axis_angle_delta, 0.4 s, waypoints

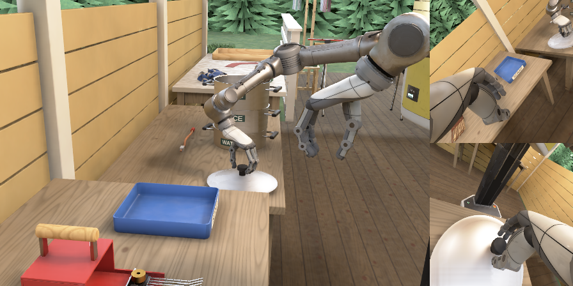R 574 -309 71, 1 0 -100, -74 68 -1, 50, tips 13 18 134, 25 84 136, 6 84 136, -11 84 132. L 581 421 393, 0 0 -100, -82 57 0, 32, tips 15 -27 134, 25 -75 135, 6 -75 136, -11 -75 131. Base. Camera 901 1158 660, -14 -94 -32, -99 14 2

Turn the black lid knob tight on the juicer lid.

right position: 0.0 0.0 0.1; rotation: -0.02 0.02 1.00 51.0; gripper: 5.0; thumb: 0.0 0.0 0.0; index: 0.0 0.0 0.0; ring: 0.0 -0.1 0.0
left position: -0.1 0.0 0.0; rotation: -0.88 -0.45 -0.13 0.1; gripper: 3.1; thumb: 0.0 0.0 0.0; index: 0.0 0.0 0.0; middle: 0.0 0.0 0.0; ring: 0.0 -0.1 0.0
base: 0.0 0.0 0.0
